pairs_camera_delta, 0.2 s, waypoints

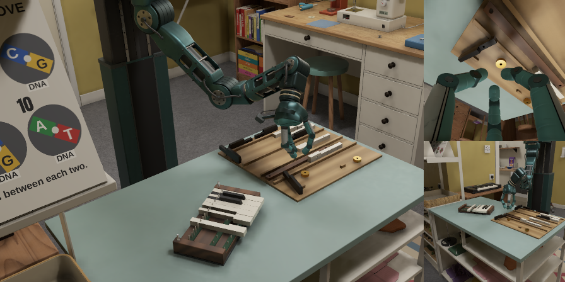R 256 29 1470, 24 91 33, 64 -41 65, 25, tips 0 -21 152, 18 10 153, -18 10 153. Base. Camera 836, -6 -88 -47

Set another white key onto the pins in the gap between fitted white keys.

position x=+69 y=-47 z=+87 rotation rx=+0.6 ry=-11.3 rz=-2.8 grip=-1 thumb thumb_x=+0 thumb_y=+0 thumb_z=+0 index index_x=+0 index_y=+1 index_z=+0 middle middle_x=-1 middle_y=+0 middle_z=+0 | base forward=+0 left=+0 turn_left=+0.1
